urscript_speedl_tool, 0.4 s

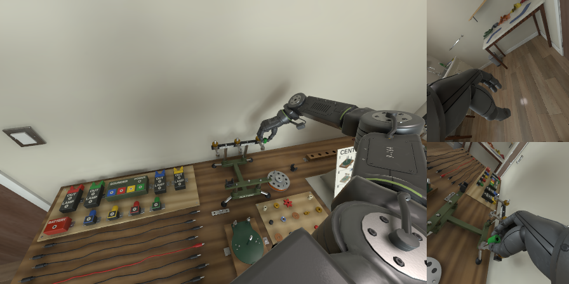R 235 487 535, -2 100 -1, -100 -2 6, 10, tips 13 26 104, 19 49 105, 6 49 105, -8 35 47, -18 35 43. L -801 432 -71, 0 100 -1, 82 0 57, 44, tips 12 -11 105, 20 -67 105, 6 -68 105, -8 -34 55, -18 -33 50. Base. Head -30 43. Camera 1542, 0 68 73, 100 0 0

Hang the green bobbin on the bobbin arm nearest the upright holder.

speedl(in_tool([0.000, -0.001, 0.023, 0.00, 0.00, 0.00]), a=5) # right
rq_move(255) # right
set_thumb([0.000, 0.000, 0.000]) # right
set_index([0.000, 0.000, 0.000]) # right
set_middle([0.000, 0.000, 0.000]) # right
set_ring([0.000, 0.000, 0.000]) # right
set_little([0.000, 0.000, 0.000]) # right
speedl(in_tool([0.000, 0.000, 0.000, 0.00, 0.00, 0.00]), a=5) # left
rq_move(115) # left
set_thumb([0.000, 0.000, 0.000]) # left
set_index([0.000, 0.000, 0.000]) # left
set_middle([0.000, 0.000, 0.000]) # left
set_ring([0.000, 0.000, 0.000]) # left
set_little([0.000, 0.000, 0.000]) # left
set_base([0.000, 0.000, 0.000])
set_head([0.00, 0.00])
